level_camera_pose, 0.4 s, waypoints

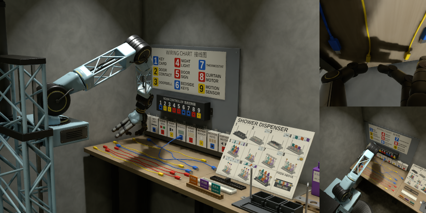R -168 656 2540, -29 90 32, -87 -10 -48, 23, tips 0 -24 158, 30 123 158, 0 22 160, -30 124 158. Base. Camera 700, 0 18 98, 100 0 0
R458664885471590532413490452023t500500500i500500500m500500500r500500500 B500500500

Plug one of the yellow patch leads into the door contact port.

R460670886471590532413490452024t500499499i500502499r500502498
